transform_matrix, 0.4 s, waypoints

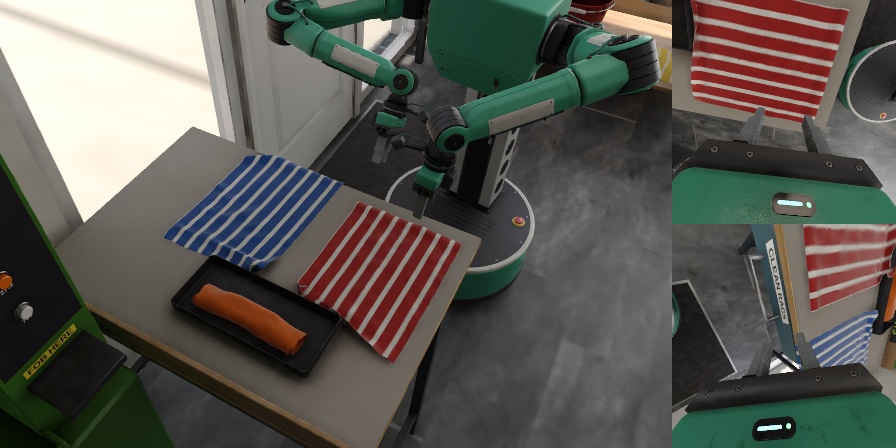R 496 -78 864, 56 7 -83, 82 9 56, 36. L 686 159 989, 10 -8 -99, -99 -12 -9, 56. Base. Camera 1532 536 1941, -54 -39 -75, -59 81 0
right matrix: -0.108 0.822 0.560 0.496 0.994 0.086 0.066 -0.078 0.006 0.563 -0.826 0.864; gripper: 0.036
left matrix: 0.111 -0.989 0.096 0.686 -0.990 -0.118 -0.075 0.159 0.086 -0.086 -0.993 0.989; gripper: 0.056
base: 0.000 0.000 0.000

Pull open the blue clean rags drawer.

right matrix: -0.105 0.817 0.567 0.498 0.994 0.084 0.063 -0.021 0.004 0.570 -0.822 0.765
left matrix: 0.111 -0.989 0.097 0.686 -0.990 -0.118 -0.075 0.159 0.085 -0.088 -0.993 0.990
